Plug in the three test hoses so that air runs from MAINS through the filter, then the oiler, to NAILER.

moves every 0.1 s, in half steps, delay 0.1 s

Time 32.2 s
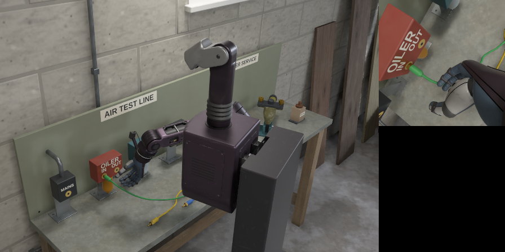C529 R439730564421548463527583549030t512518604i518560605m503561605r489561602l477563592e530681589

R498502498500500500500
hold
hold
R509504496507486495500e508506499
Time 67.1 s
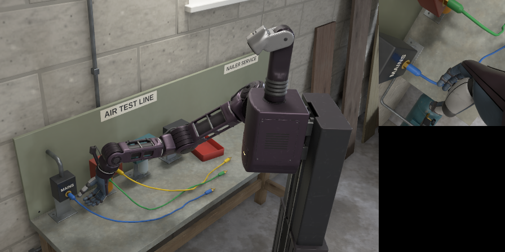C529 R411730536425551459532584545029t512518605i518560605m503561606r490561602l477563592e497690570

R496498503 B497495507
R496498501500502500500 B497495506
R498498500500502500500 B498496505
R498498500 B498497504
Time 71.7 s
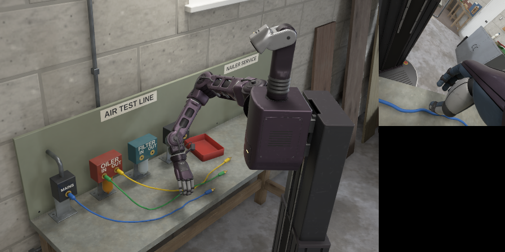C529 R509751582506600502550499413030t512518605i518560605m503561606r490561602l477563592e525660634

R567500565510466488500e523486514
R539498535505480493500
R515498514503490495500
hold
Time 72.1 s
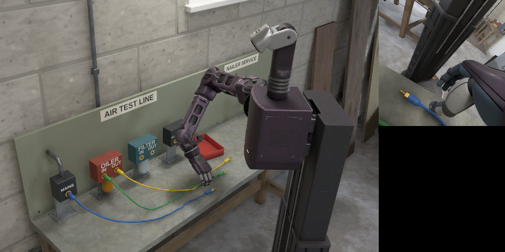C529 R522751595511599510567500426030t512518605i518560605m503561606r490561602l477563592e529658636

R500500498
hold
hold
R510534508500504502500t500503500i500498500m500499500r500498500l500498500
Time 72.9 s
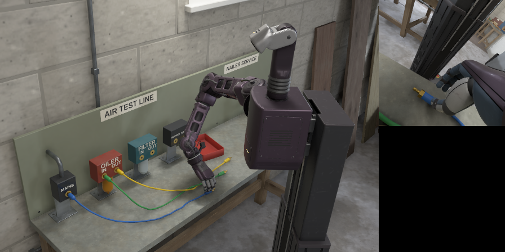C529 R525765598512599510564500423022t513523604i518558605m503559605r490559602l477561592e527666634

R502536500t500497501
R500518498
hold
hold
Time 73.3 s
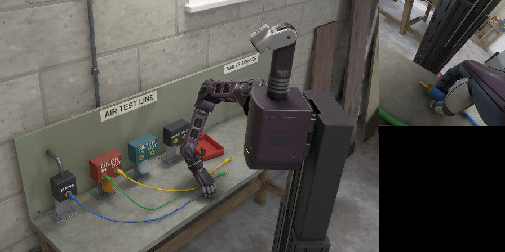C529 R525770598511599510564500423026t513520605i518559606m503558604r490559602l477561592e526669632

Rt500505500i500494500m500497501r500495500l500495500
hold
Rt500505500i500493500r500495500l500495500
Rt500504500i500493500m500496501r500495500l500495500
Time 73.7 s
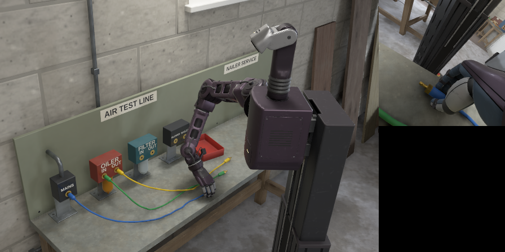C529 R525770598511599510564500423018t513524605i518553606m503557605r490554602l477556592e526669632

Rt500504500i500493500r500495500l500495500
Rt500499500i500498499m500496500r500495500l500495500
Rm500495500r500495500l500495500
Rt500500499m500495500r500495500l500495500
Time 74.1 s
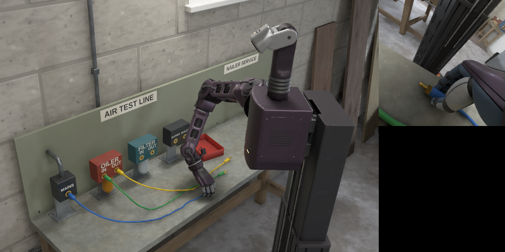C529 R525770598511599510564500423015t512524605i518550606m503553605r490548602l477550592e526669632

Rr500495500l500495500
Rt500501500m500496501r500495500l500495500
Rm500496501r500495500l500495500
Rr500494500l500494500
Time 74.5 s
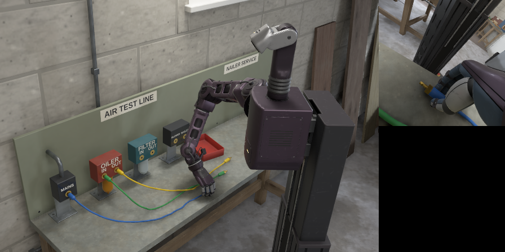C529 R525770598511599510564500423014t513523605i518550605m504549605r490543603l476544592e526669632

Rt500503499m500500501r500497500l500497500
Rt500511497i499496499m500499499r500502499l501503500
Rt501517495i499493498m500497499
Rt501521493i499490496m500496498
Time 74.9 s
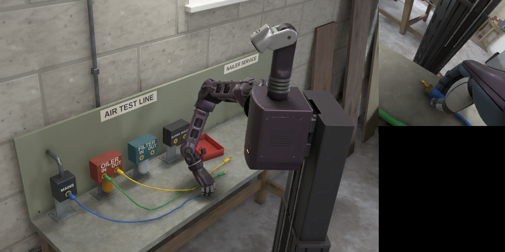C529 R525770598511599510564500423012t513525604i517550605m503549604r489543602l477544592e526669632

Ri500490497
hold
hold
Ri499490496m500495499
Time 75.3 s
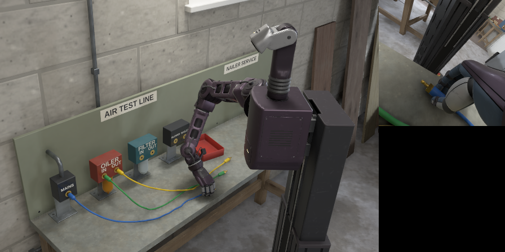C529 R525770598511599510564500423011t513526604i518550606m503549604r489544602l477545592e526669632

hold
hold
R500480500
R498454498502498500500
R489422498504490501500t501516495i500491497
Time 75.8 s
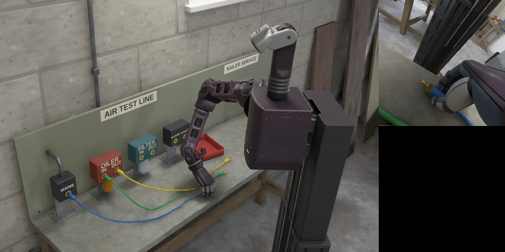C529 R525766598511599510565501424011t513527604i518551605m503549605r489545602l477545592e527666634

R479402498507480503500t501513496i500492497m501496498e523448526
R467392496509466506500t501515495i500491497m501495498
R457394496514456510500t501517495i499490497
R447406498517448513500t502519494i499489497m500494498
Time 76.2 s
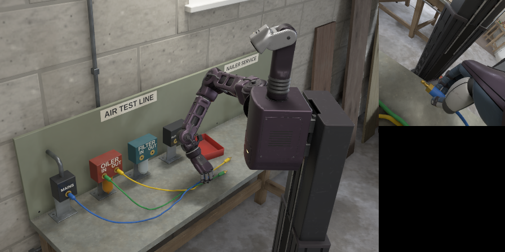C529 R519745599503598518579509440011t513526604i518551605m504549605r489545602l477545592e530656637

R443426498515446516500e468466490
R441446499513444516500r500498500l500499500
R443462498511444518500t501519493m500493497
R443478498510444519500e464484482
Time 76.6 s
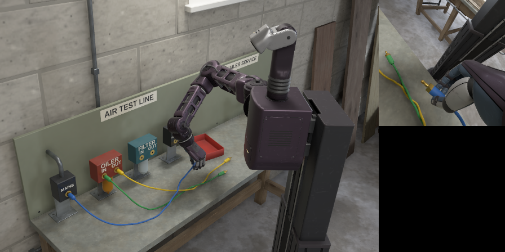C529 R508733599486596525593521471011t513527604i518551606m503550606r489545603l477545592e523651635

R443488500508444521500e464480480
R441494501506446521500t501517494i499489496e468474483
R441498501504446522500t501514496i499490497m501494498e479484488
R443500502502446522500t501515496r500498499e491492494
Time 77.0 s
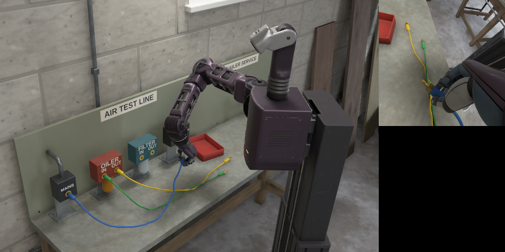C529 R494731599463591519593536510011t513527604i517551606m503549606r489544603l477544592e517647631

R443502502498444521500t501517494i500489496e505498503
R442504505496444521500t501520493i500488496m500493497r500497499l500499500e516504511
R442506505494446521500t502521493i500487496m500492497e521504514
R446514504492446522500e525510516
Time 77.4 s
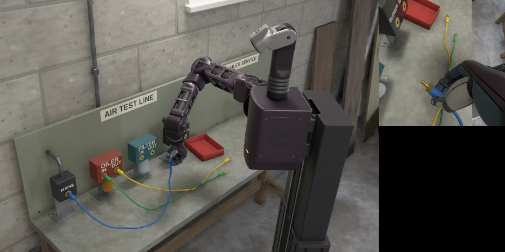C529 R482732600446584499575549544010t513527605i518550606m504549606r489544603l477544592e518647633

R448520504489446520500e529522515
R458534506489452516500e529526515
R469542506490460512500e520526509
R484530503493476507500
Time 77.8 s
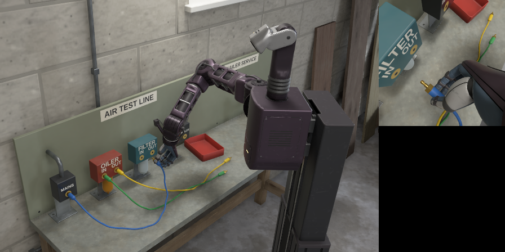C529 R471738600441575470546562563010t513526605i519550606m503549606r488543603l477543592e523652635

hold
Rt501519494i498488496r501497499l500499500
Rt501517495i499490497
Ri499490496m500493497
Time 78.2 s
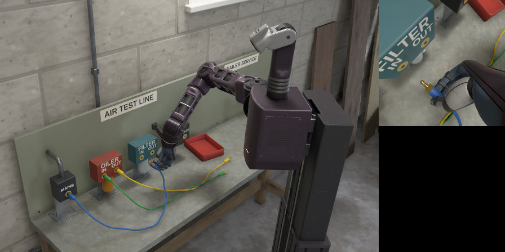C529 R470739600441574466543563564011t513526605i518550607m503548606r489543603l477543592e523653635

hold
Ri499490496
R495498505498498500500
R483494515497496496500
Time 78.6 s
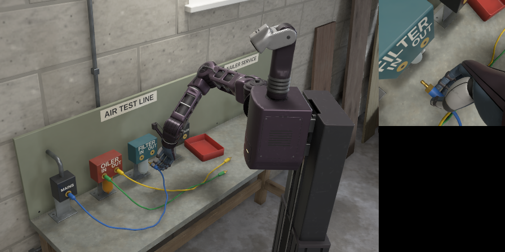C529 R469740601441573466543564564011t513526605i518550606m503548606r489543603l477542592e523652635

R474492523497496494500
R476494523497496494500
R484496515
R493496505
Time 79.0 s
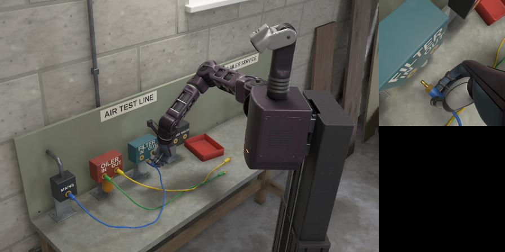C529 R465739605445575463543564564011t513526605i518550606m503548606r489543603l477542592e523651635

hold
hold
hold
hold
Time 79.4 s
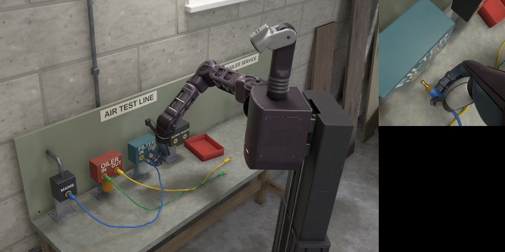C529 R465738605445575463543564564011t513526605i518550606m503548606r489543603l477542592e523651635

hold
R495500505498498500500
R488500512498498498500
R484498515500498498500
R486498513
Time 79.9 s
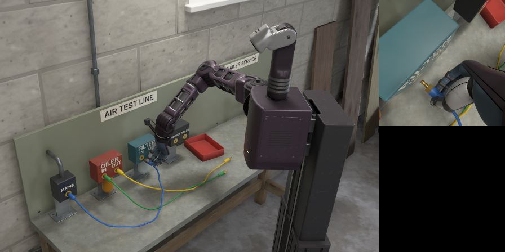C529 R463739607446575462543564564011t513526605i518550606m503548606r489543603l477542592e522651635

R491498508
hold
Rt501520493i499489496
Rt501521493i499488496m501493497
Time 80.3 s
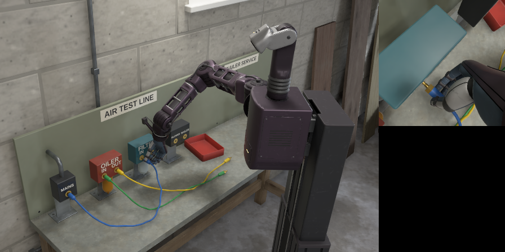C529 R462738608446575461543564564011t513525605i518550606m503548606r489543603l477542592e522651634

Rt502523492i499487496m501492497
hold
Ri500487495
R496498503t504535483i500480491m501488494r500497499l500499500
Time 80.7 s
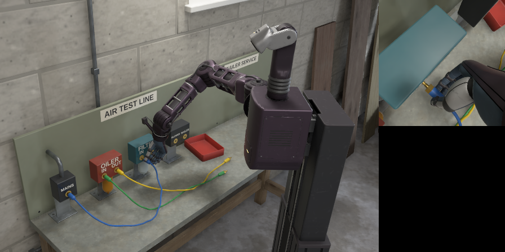C529 R462738608446575461543564564010t513526605i517549606m503548606r489543603l477542592e522651634

R491498506t508548467i499471484m501483491
R487498508t509551461i499469482m501482490
R486498511
R484496511t509550461i499468481m502481489
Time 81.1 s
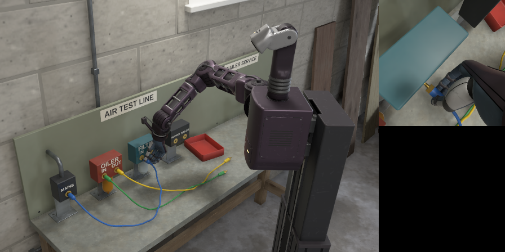C529 R461738609446575461543564564009t513527605i517550606m502548606r488542603l477542592e521651634

R484496511t509550461i498467481r501496499l500499500
R480496514
R476496515
R473496517t510550461i498466480m502480489r503490495
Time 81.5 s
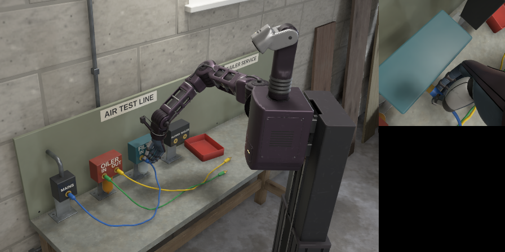C529 R460738610447575461543564564009t512528605i517550607m502548607r488543604l477541592e521651634

R471494520
R475496517
hold
hold
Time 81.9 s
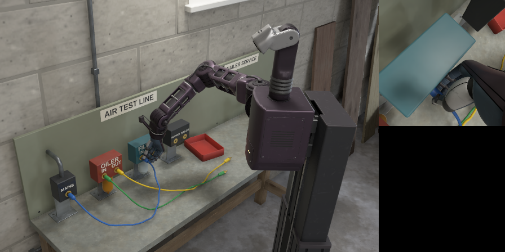C529 R459738611448576461543563564009t512528604i517550607m503548607r488542603l477541592e520651633

hold
hold
R483496509
R492498503
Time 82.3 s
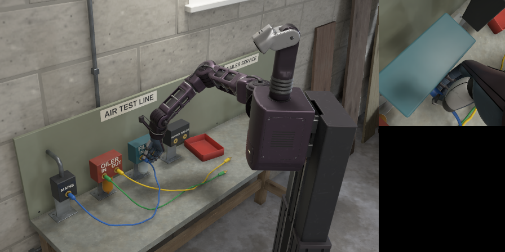C529 R459738611447576461543563564009t512528604i517550607m503548607r488542603l477541592e520651633

R500500500
R505502495t509549464i498468482m501481490
R505500495t506543474i499475487m501487492r501497497l499504500
Rt501519493i500493496m500500497r500508500l498509501
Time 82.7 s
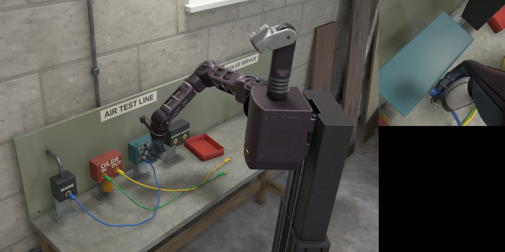C529 R459738610446575461542564564009t514527605i518549607m504548607r489542603l477541592e522651634

R504500497t499497499i500506498m499508498r500514500l499518501
R504500497t498494500i500507499m498508499r501511499l500514500
Rt498493500i500506499m499507499r501510499l501507499
Rt498494500i500503500m500503500r501505500l501503499
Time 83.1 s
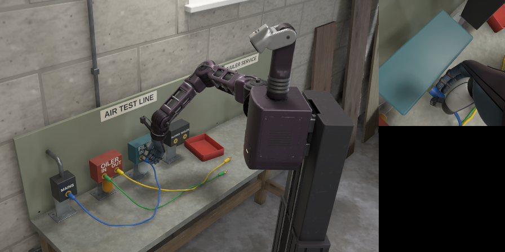C529 R460738610446575462543564564021t513523604i518556605m503556605r490555602l476557592e522651634

Rt499498500l501502499
R504496497t500496500i500503500m500503500r500504500l501506500
R514486499
R526474499500502502500t501498500
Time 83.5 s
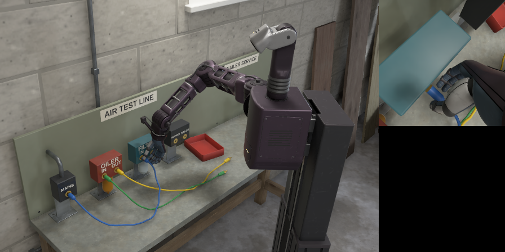C529 R461738610446575462543564564028t512519604i518559605m503559605r490560602l477562592e523651635

R540468476503504506500
R550468450506508509500
R547472436508510511500
R538480440506510509500e493498497
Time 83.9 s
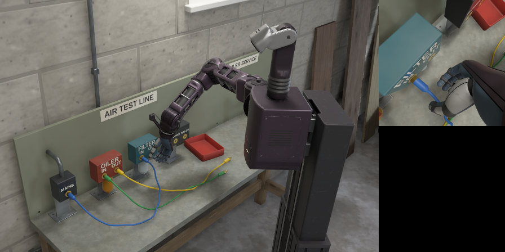C529 R470731603440573467542564564030t513518604i518560605m503560605r490561602l477563592e528650637

R521490461503506506500
R507496484
hold
hold
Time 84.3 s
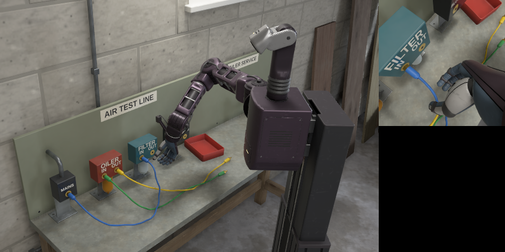C529 R472730598437572470543564564030t513518604i518560605m503560605r490561602l477563592e527649637

hold
R521506504505516495500
R543512514508532490500
R563518521511546484500
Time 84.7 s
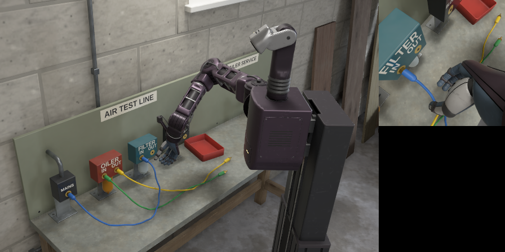C529 R476731600437575479551561561030t513518604i518560605m503560605r490561602l477563592e527650637

R572520525511554480500
R574522529510558478500
R574522529508558476500
R574524529504558475500
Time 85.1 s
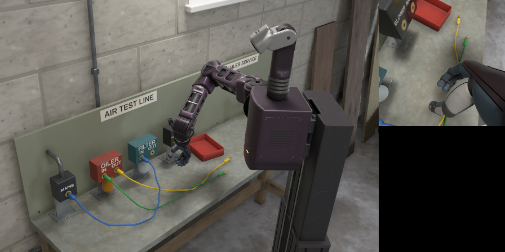C529 R492736607447584508580547538030t513518604i518560605m503560605r490561602l477563592e527653637

R573522529502558475500
R573522529500558476500e520500509
R571522532497558474500
R569522532494558477500
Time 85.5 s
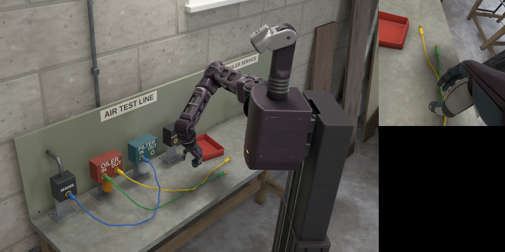C529 R508741614470592525595531500030t513518604i518560605m503560605r490561602l477563592e531653639

R571522532490558477500
R571522532488558480500
R571522534486558480500
R570522536485558483500
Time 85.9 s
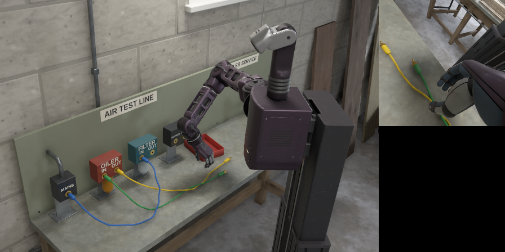C529 R523746621495597525590515458030t513518604i518560605m503560605r490561602l477563592e541653642

R567522534483558485500
R560520530484552489500
R549514523486540492500
R529508513493522495500
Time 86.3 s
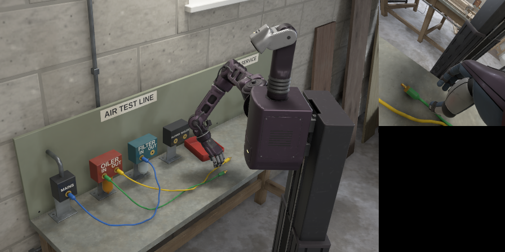C529 R536751628510599512569502428030t513518604i518560605m503560605r490561602l477563592e549652643

R511502504498508498500
hold
hold
hold
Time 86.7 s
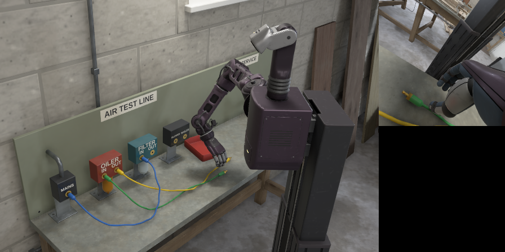C529 R538751628511599510566500425030t513518604i518560605m503560605r490561602l477563592e549652643

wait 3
R497498496
hold
hold
R502500498
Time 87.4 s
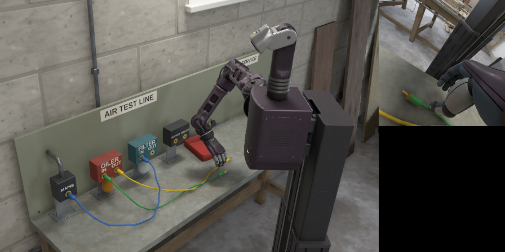C529 R537751628511599510567500425030t513518604i518560605m503560605r490561602l477563592e549652643

hold
R504512501t500503500r500499500l500498500
R512534510500502498500t500509499i500497500m500498500
R517552515t500504500i500499500m500499500
R517562517500502500500t500509498i500495499m500497499r500499500
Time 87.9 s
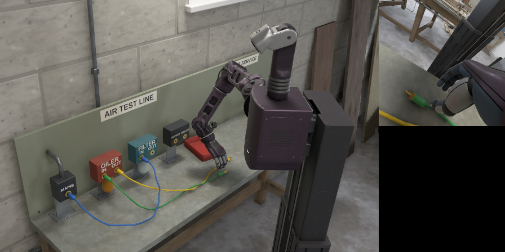C529 R540757630512599510566499425023t513524604i518559605m503559605r490560602l477561592e546656642

R512560512t500496500i500500501m500499500
R507550505i500501501
R502538500m500501501
R502526498t500497501
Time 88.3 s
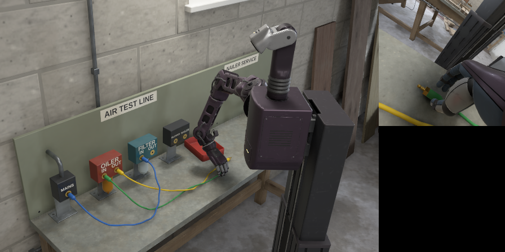C529 R541768632512599510565499424025t513521604i518559606m503558605r490559602l477561592e540663639

R502516498
R500506498
hold
hold
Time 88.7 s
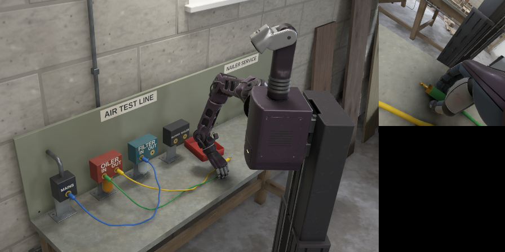C529 R542770632512599510565499424026t513520605i518559606m504558604r490559602l477561592e539665639

Rt500506500i500493500m500497501r500496500l500496500
hold
Rt500506500i500492500m500496501r500496500l500495500
Rt500505500i500492500m500496501r500496500l500494500
Rt500505500i500493499m500495500r500496500l500494500
